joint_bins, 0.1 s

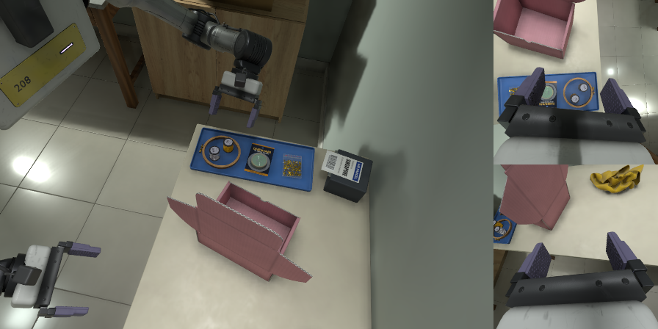R joints -2 92 -38 142 -15 -29 -93, 371 -307 229, 77 39 -50, 45 -89 0, 94. L joints 23 39 -22 119 83 -86 139, 438 176 229, 4 -70 -72, -100 -5 -1, 94. Torso joints 417. Base. Camera 656 -313 856, -17 50 -85, 91 42 7

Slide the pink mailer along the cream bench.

128 128 128 128 127 128 129 255 128 128 128 128 128 128 128 255 128 130 129 128
